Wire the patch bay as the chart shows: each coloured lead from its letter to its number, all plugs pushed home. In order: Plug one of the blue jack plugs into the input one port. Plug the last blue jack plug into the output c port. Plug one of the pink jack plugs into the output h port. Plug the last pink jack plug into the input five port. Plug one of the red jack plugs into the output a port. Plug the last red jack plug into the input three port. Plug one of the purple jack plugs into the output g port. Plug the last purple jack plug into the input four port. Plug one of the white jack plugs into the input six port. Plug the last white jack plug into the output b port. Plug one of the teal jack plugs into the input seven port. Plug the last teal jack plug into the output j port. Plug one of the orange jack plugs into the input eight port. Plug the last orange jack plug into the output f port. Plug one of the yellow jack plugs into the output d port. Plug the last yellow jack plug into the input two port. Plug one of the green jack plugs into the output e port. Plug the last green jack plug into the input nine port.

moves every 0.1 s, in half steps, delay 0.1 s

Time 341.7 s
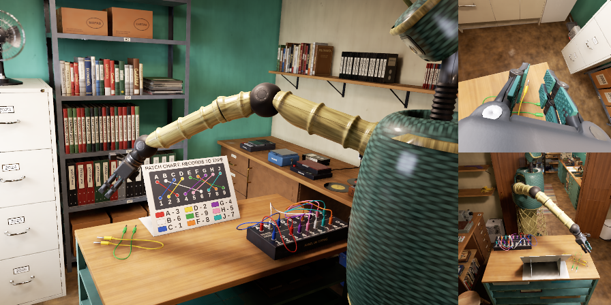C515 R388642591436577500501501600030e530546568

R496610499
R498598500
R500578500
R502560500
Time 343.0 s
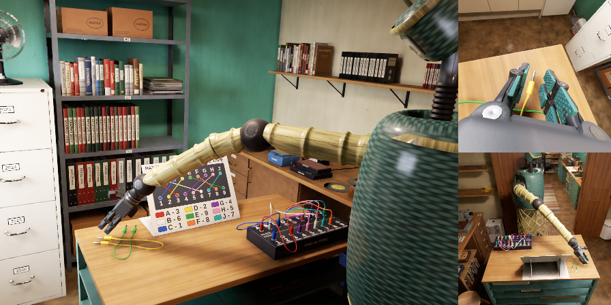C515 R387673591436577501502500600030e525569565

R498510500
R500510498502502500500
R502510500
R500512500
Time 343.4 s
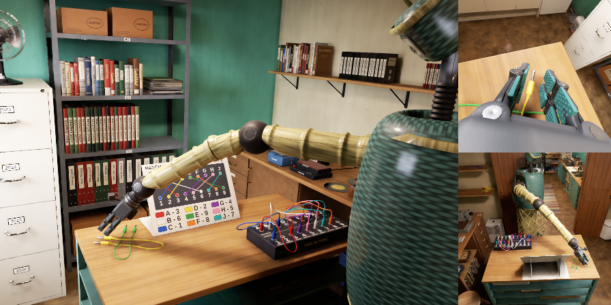C515 R387675591436576503505500600030e525570564

R500512500
R500510500
R500508500
R500510498
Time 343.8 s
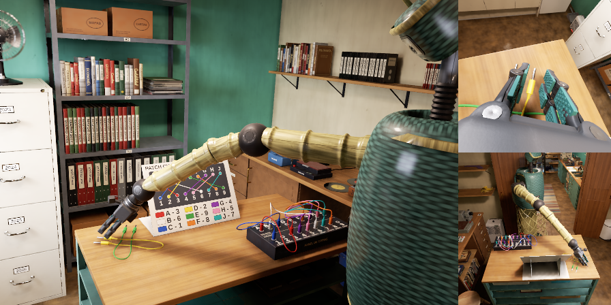C515 R387678592436576503505500600030e524573563

R500510500
R500512500
R500512498
R500510498e503514505
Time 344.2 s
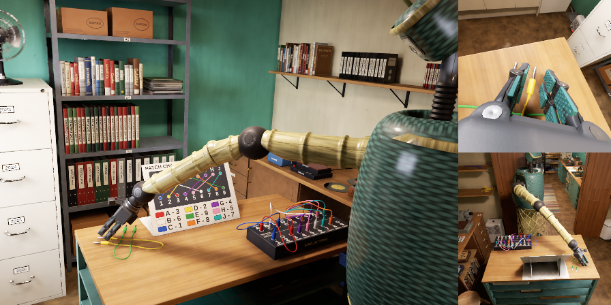C515 R387681592436577503505500600030e524576563

R500508500
R500500500
hold
hold
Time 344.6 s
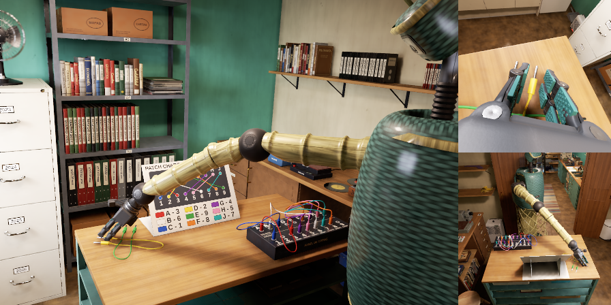C515 R387681591436576503505500600031e525576564

hold
hold
hold
R500500500500500500469
hold
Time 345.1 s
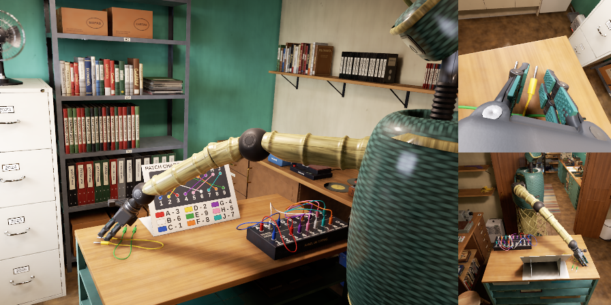C515 R387681591436576503505500600028e525576564

hold
R500498500
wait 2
R500498500
R500490500
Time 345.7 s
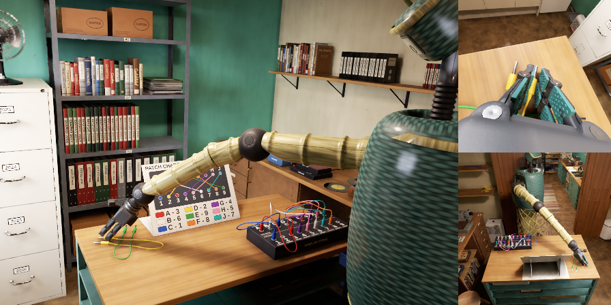C515 R387681592436576503505500600012e525576564

R502476498
R506456499
R510436498498498500500
R519416497
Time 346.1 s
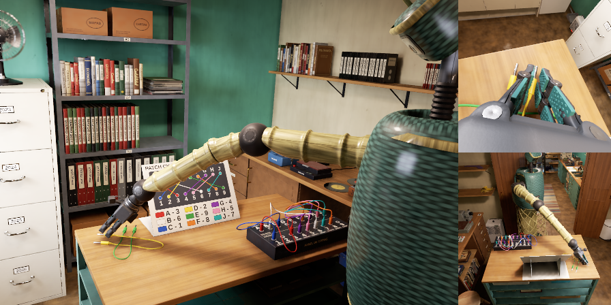C515 R387674591435576503505500600012e526566566

R525404494500496500500
R529396494
R531396493500498500500e528388504
R530394492500498502500e530392501
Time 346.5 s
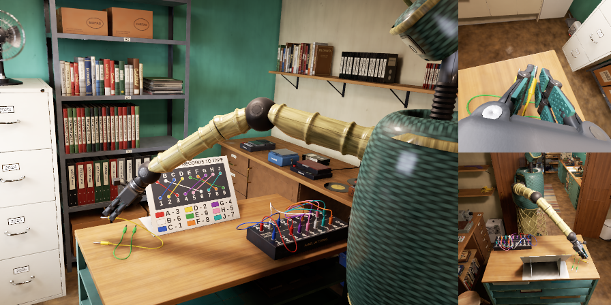C515 R393653590434575502503500600012e531541569

R529396494
R527394498500498502500
R521394497
R517392497498500502500
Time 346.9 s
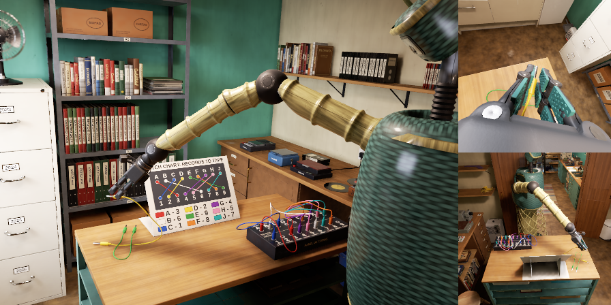C515 R399630590433574502502500600012e539520569

R513392496
R511392496500500500500
R509394497e532440491
R506400499500500502500e528448488
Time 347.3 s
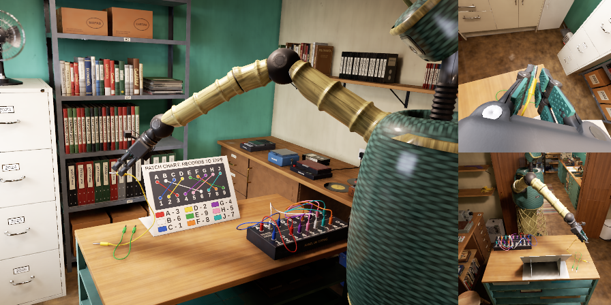C515 R402606589432573502502500600012e546505566

R504408501e522450477
R502422498e516460478
R502434498e514468486
R502444498e514476490
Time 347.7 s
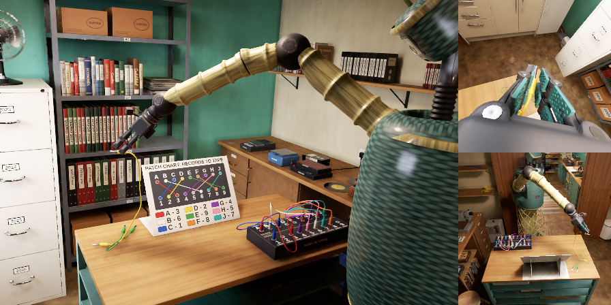C515 R403587589431573501502500600012e550496562

R502450500e511480492
R500452500500498502500e509482491
R500452498e509482491
R500444498e512480490
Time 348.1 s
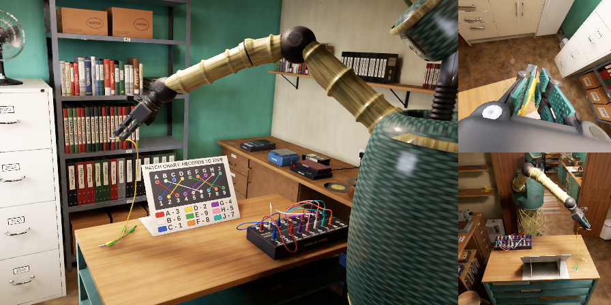C515 R403576589431572501502501600012e553492560

R502432498e514476488
R502418498e517472484
R502406498e517472482
R500398498500500502500e517472480
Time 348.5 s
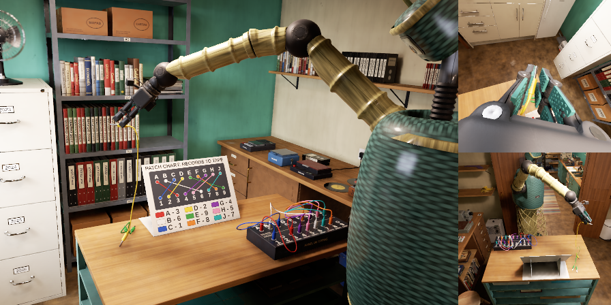C515 R404560589431572501502501600012e556486557

R500394498e515474482
R500392498e513478482
R502394500e509482483
R500402500e504488485
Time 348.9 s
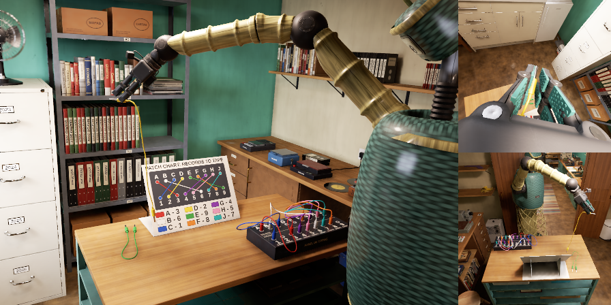C515 R404537589430572501502501600012e559481553

R500412500502500502500e502490486
R498430498e500494490
R500444498
R500462500
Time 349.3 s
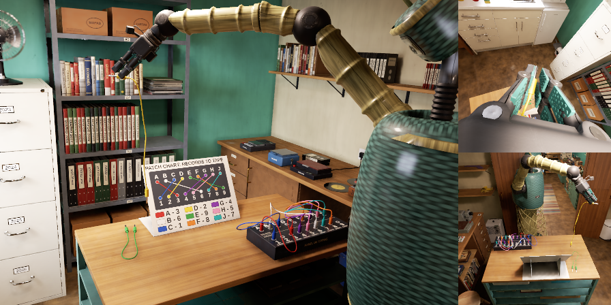C515 R404519589430571501502500600012e559479550

R498478500
R498490498
hold
hold
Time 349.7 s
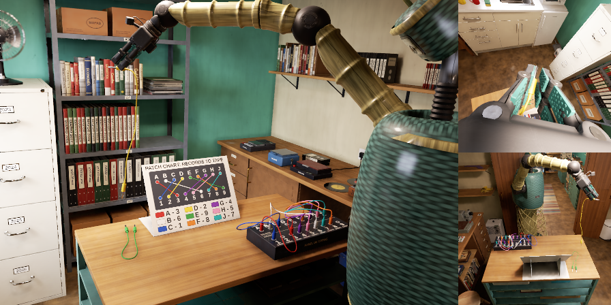C515 R404515589430571501502500600012e559479550

hold
hold
hold
hold
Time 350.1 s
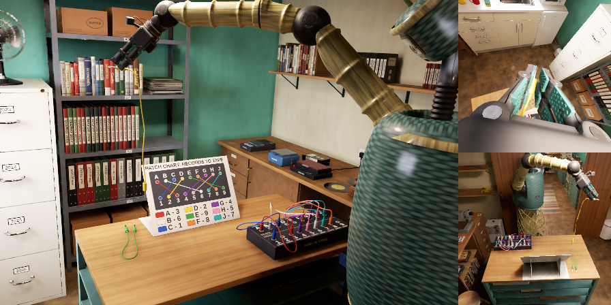C515 R404515589430571501502500600012e559479550

hold
hold
hold
hold
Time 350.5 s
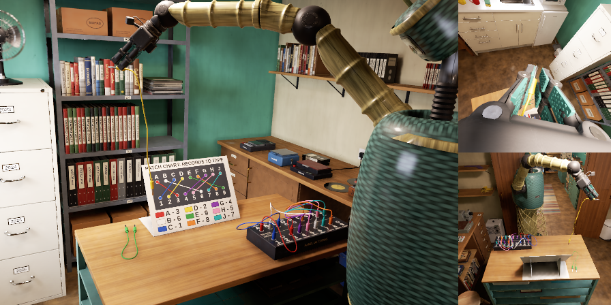C515 R404515589430571501502500600012e559479550

hold
hold
hold
hold
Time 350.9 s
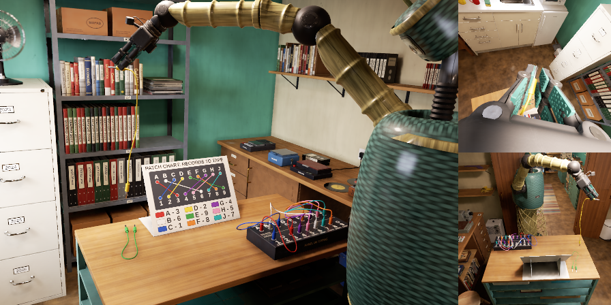C515 R404515589430571501502500600012e559479550

hold
hold
hold
hold
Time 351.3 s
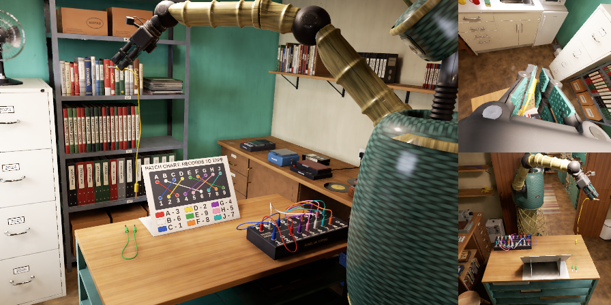C515 R404515589430571501502500600012e559479550

hold
hold
hold
hold
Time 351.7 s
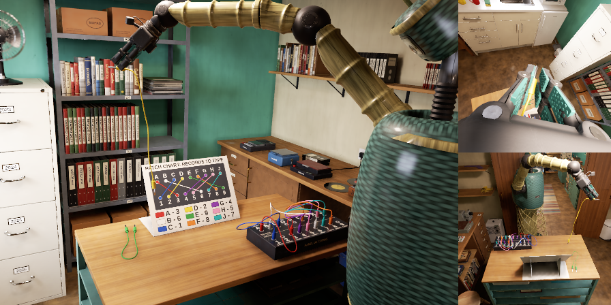C515 R404515589430571501502500600012e559479550

hold
hold
hold
hold
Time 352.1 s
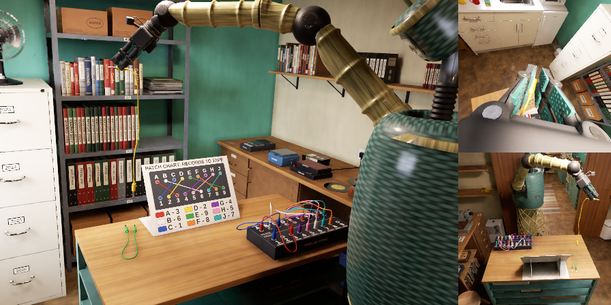C515 R404515589430571501502500600012e559479550

hold
hold
hold
hold
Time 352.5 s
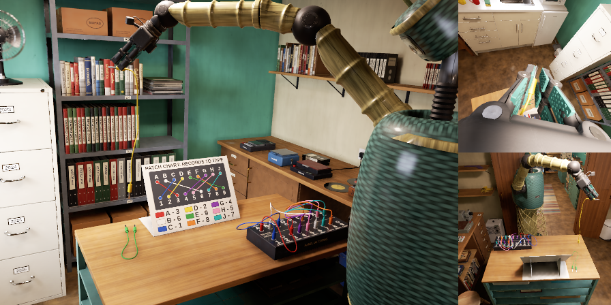C515 R404515589430571501502500600012e559479550

hold
hold
hold
hold
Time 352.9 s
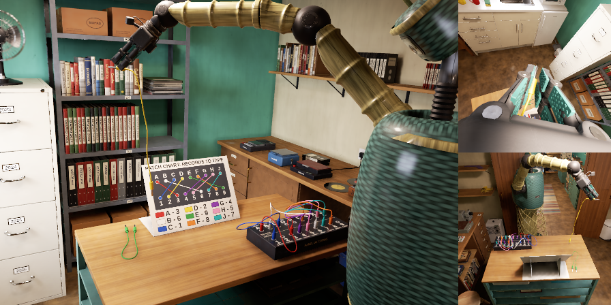C515 R404515589430571501502500600012e559479550

hold
hold
hold
hold
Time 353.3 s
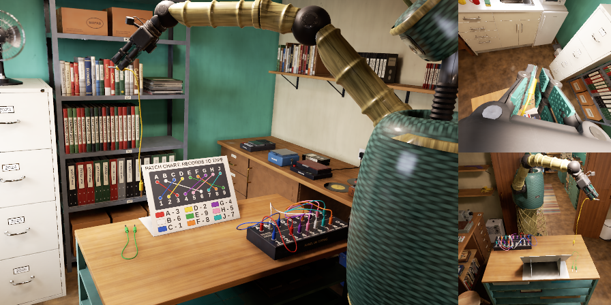C515 R404515589430571501502500600012e559479550

hold
hold
hold
hold
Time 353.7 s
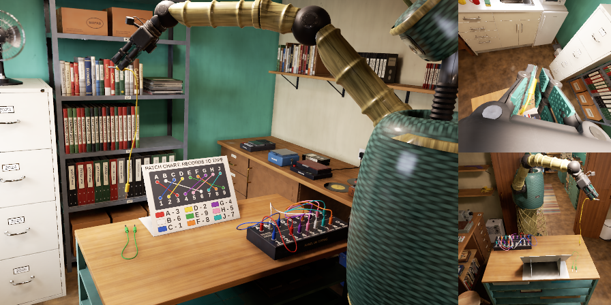C515 R404515589430571501502500600012e559479550

hold
hold
hold
hold
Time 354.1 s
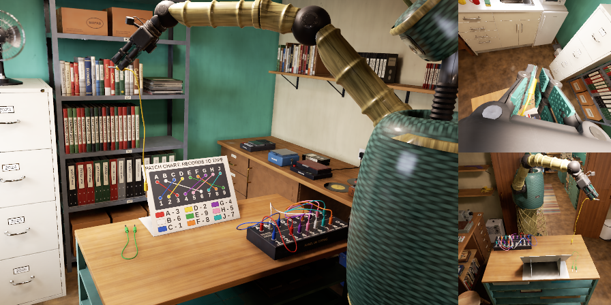C515 R404515589430571501502500600012e559479550

hold
hold
hold
hold
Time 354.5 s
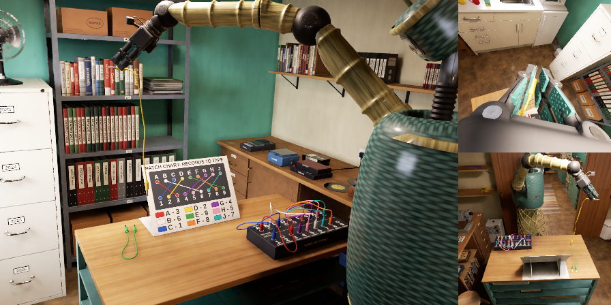C515 R404515589430571501502500600012e559479550

hold
hold
hold
hold
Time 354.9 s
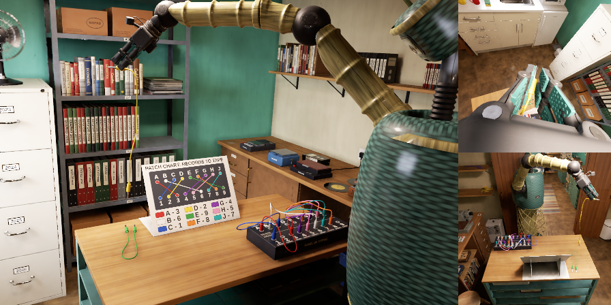C515 R404515589430571501502500600012e559479550

hold
hold
hold
hold
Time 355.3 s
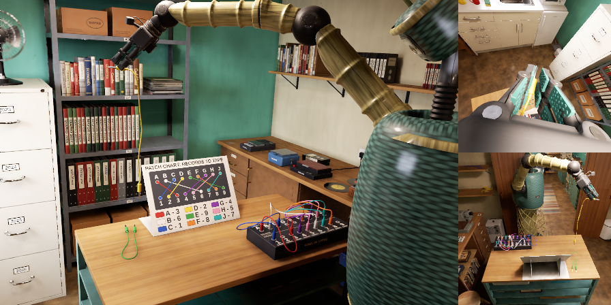C515 R404515589430571501502500600012e559479550

hold
hold
hold
hold
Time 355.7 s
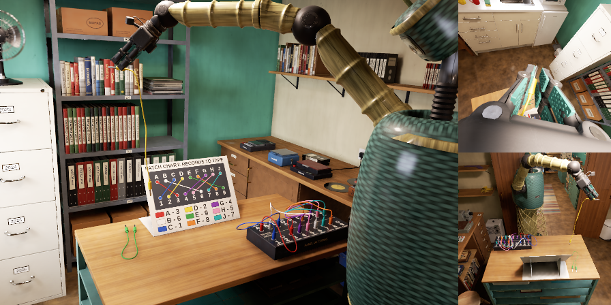C515 R404515589430571501502500600012e559479550

hold
hold
hold
hold
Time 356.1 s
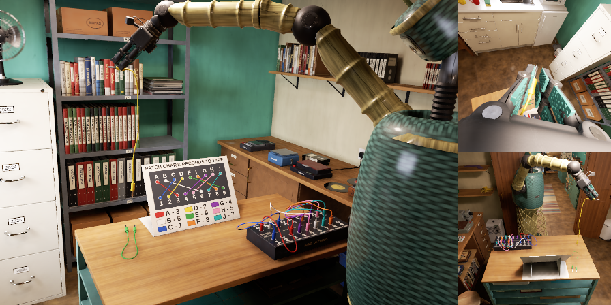C515 R404515589430571501502500600012e559479550

hold
hold
hold
hold
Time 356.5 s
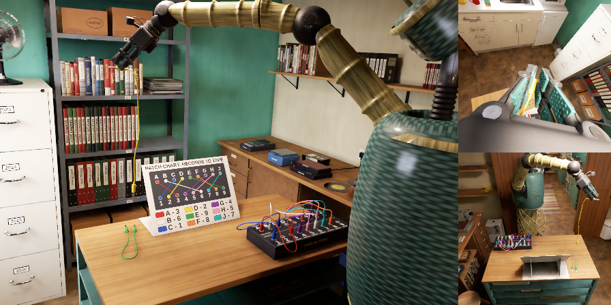C515 R404515589430571501502500600012e559479550

hold
hold
hold
hold
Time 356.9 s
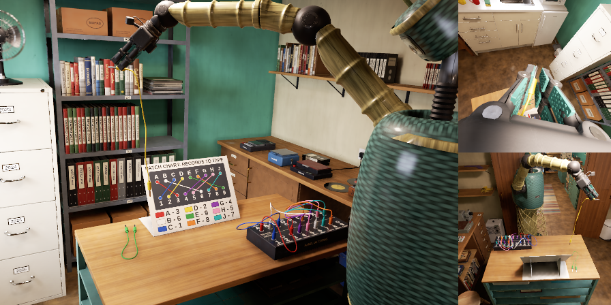C515 R404515589430571501502500600012e559479550

hold
hold
hold
hold
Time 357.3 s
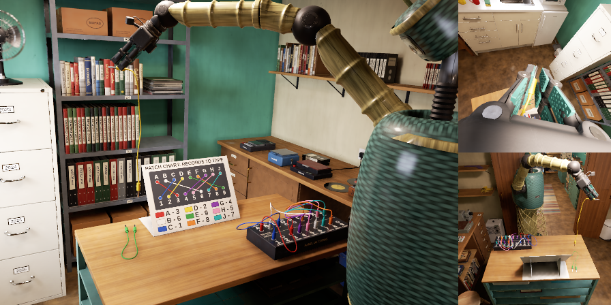C515 R404515589430571501502500600012e559479550

hold
hold
hold
hold
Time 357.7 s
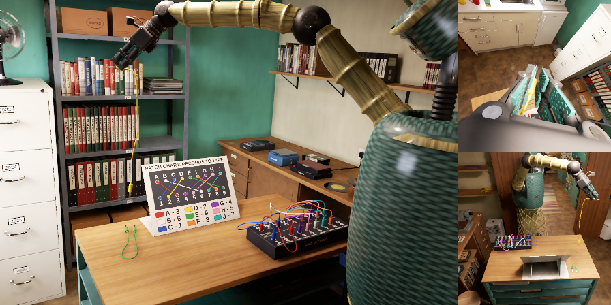C515 R404515589430571501502500600012e559479550

hold
hold
hold
hold
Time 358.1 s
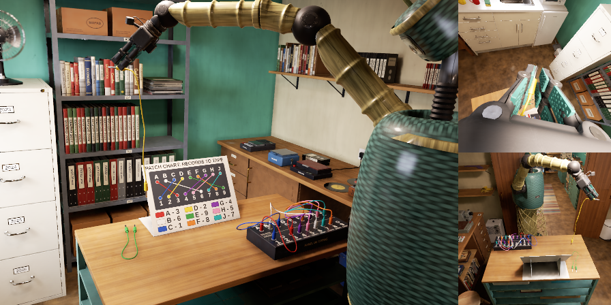C515 R404515589430571501502500600012e559479550

hold
hold
hold
hold
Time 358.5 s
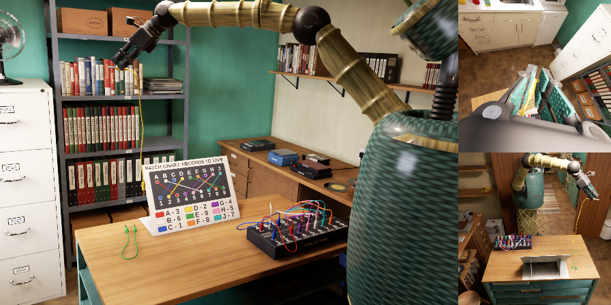C515 R404515589430571501502500600012e559479550

hold
hold
hold
hold
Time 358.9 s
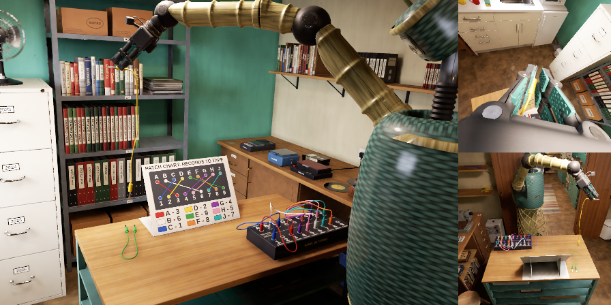C515 R404515589430571501502500600012e559479550

hold
hold
hold
hold
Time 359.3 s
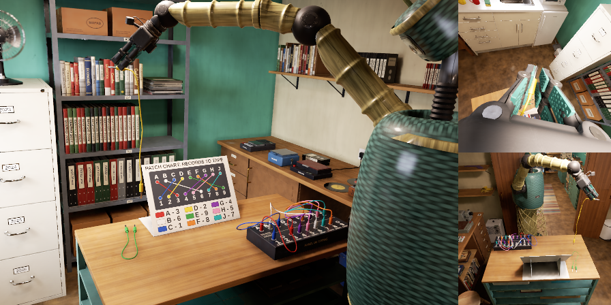C515 R404515589430571501502500600012e559479550

hold
hold
hold
hold
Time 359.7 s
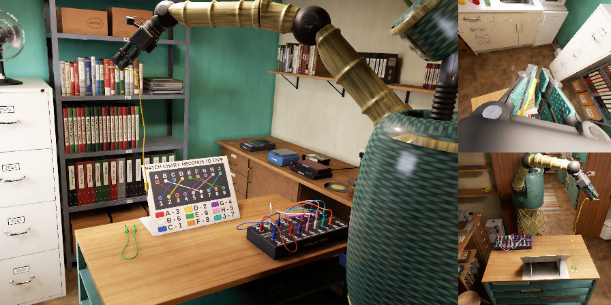C515 R404515589430571501502500600012e559479550

hold
hold
hold
hold
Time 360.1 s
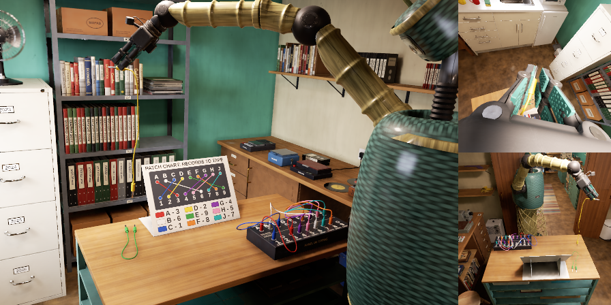C515 R404515589430571501502500600012e559479550

hold
hold
hold
hold
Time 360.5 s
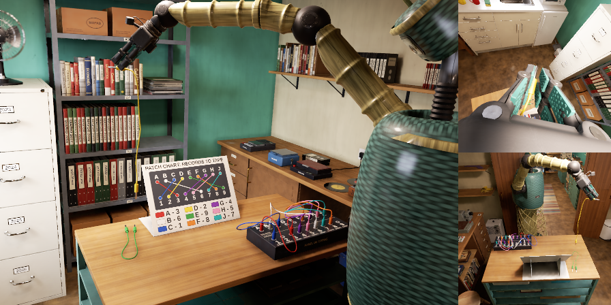C515 R404515589430571501502500600012e559479550

R502500498500496500500
R504500499500492498500
R510502498498484498500
R515504496499476496500
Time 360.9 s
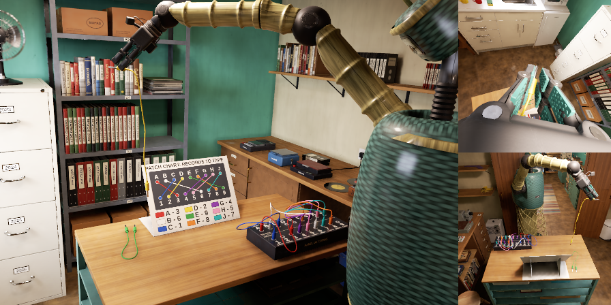C515 R404515588430572498497500600012e560480553

R519508495499468494500
R523508494501460494500
R528508492501452492500
R534510489502446490500
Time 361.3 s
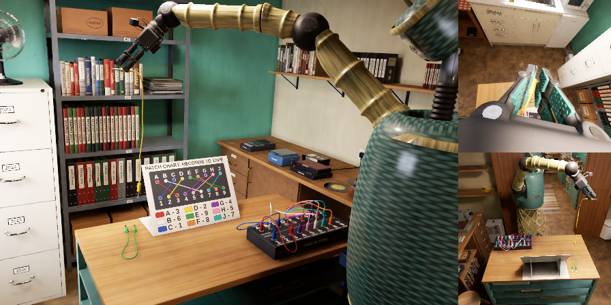C515 R409516587436574481472500596012e560486562

R536512489504442490500
R536512487504440490500
R536512487505440491500
R539512486507440493500
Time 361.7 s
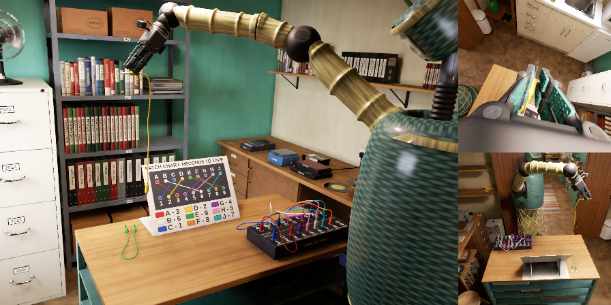C515 R417519586454579460434500575012e553496566

R541514486507438493500
R541512486509438493500
R540514488509440493500
R538514488509442493500
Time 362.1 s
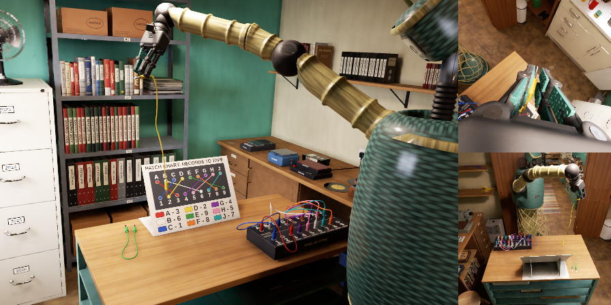C515 R426521584478584450408499539012e543508564

R536512487509448495500
R532512487509456497500
R534510489508462499500
R535506495506466499500e517468495
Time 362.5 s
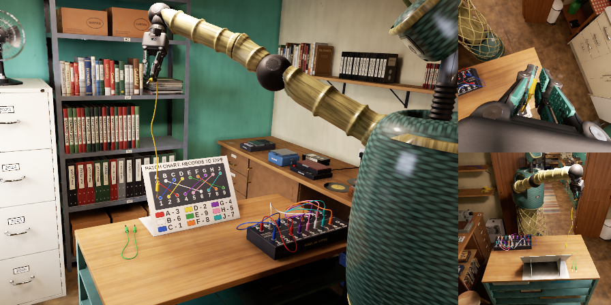C515 R433525582498587451400499503012e538512560

R520502499504480501500e505484493
R503502496
hold
hold
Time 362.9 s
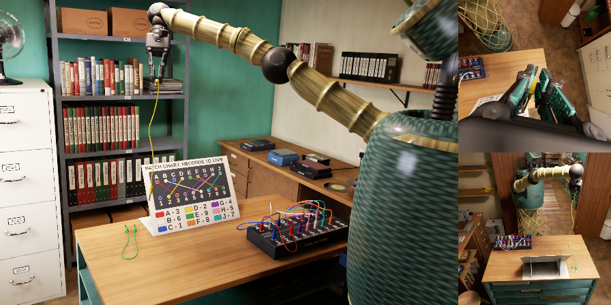C515 R436525581504588453400499490012e539509559

R502498500500500500500
hold
hold
hold
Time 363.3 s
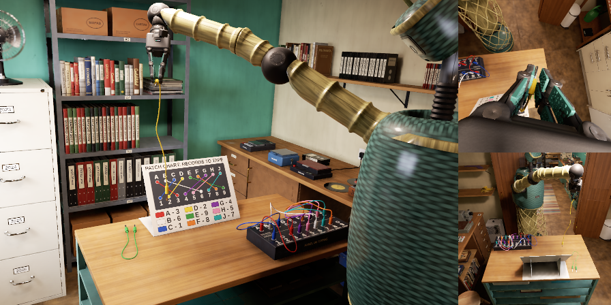C515 R437525581504588453400499490012e539510559

hold
hold
R502500500
hold
